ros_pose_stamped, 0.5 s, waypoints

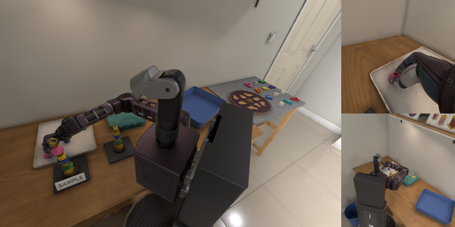R 572 118 28, 5 53 -85, 100 -10 0, 8, tips 13 25 104, 13 55 105, 6 37 61, -8 34 54, -18 33 48. Base. Camera -62 280 656, 28 -72 -63, -90 -43 10
pose: {position: {x: 0.5719, y: 0.1182, z: 0.0280}, orientation: {x: -0.713, y: -0.645, z: -0.203, w: 0.186}}
gripper: {position: 0.0085}
thumb: {thumb_x: 0.0131, thumb_y: 0.0248, thumb_z: 0.1044}
index: {index_x: 0.0131, index_y: 0.0547, index_z: 0.1052}
middle: {middle_x: 0.0055, middle_y: 0.0369, middle_z: 0.0607}
ring: {ring_x: -0.0081, ring_y: 0.0337, ring_z: 0.0538}
little: {little_x: -0.0182, little_y: 0.0329, little_z: 0.0484}
base: {forward: 0.0000, left: 0.0000, turn_left: 0.000}

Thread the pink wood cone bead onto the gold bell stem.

pose: {position: {x: 0.5614, y: 0.1089, z: 0.0281}, orientation: {x: -0.713, y: -0.645, z: -0.203, w: 0.186}}
gripper: {position: 0.0048}
thumb: {thumb_x: 0.0130, thumb_y: 0.0274, thumb_z: 0.1036}
index: {index_x: 0.0131, index_y: 0.0521, index_z: 0.1044}
middle: {middle_x: 0.0055, middle_y: 0.0369, middle_z: 0.0600}
ring: {ring_x: -0.0082, ring_y: 0.0337, ring_z: 0.0536}
little: {little_x: -0.0181, little_y: 0.0329, little_z: 0.0482}
base: {forward: 0.0003, left: 0.0000, turn_left: 0.000}
